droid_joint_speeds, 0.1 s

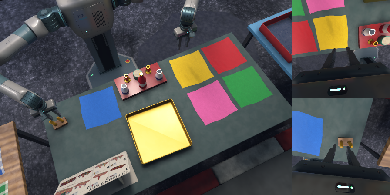R joints 99 68 -102 106 -88 85 -141, 548 -439 131, 0 0 -100, 0 -100 0, 42. L joints 86 75 -70 115 96 -105 41, 485 458 227, 1 0 -100, 0 -100 0, 44. Torso joints 677. Base. Camera 1146 -39 1274, -38 13 -92, 41 91 -4

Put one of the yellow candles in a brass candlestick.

[-0.09, 0.00, -0.02, 0.00, -0.06, -0.09, 0.00, 0.71, 0.00, 0.00, 0.00, 0.00, 0.00, 0.00, 0.00, 0.66, 0.000, 0.000, 0.000, 0.00]
